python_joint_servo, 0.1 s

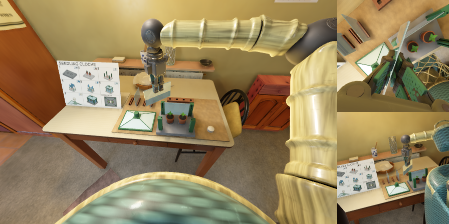R joints 115 21 86 106 113 88 -45, 606 106 995, 2 0 -100, -77 -64 -1, 3. Torso joints 470. Camera 131 8 1320, 69 6 -72, 9 -100 0
arm.servo_j([2.006, 0.359, 1.501, 1.857, 1.968, 1.537, -0.786])
arm.gripper.move(0.003)
torso.move(0.470)

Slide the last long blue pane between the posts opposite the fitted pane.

arm.servo_j([2.059, 0.436, 1.487, 1.968, 2.022, 1.522, -0.515])
arm.gripper.move(0.000)
torso.move(0.469)
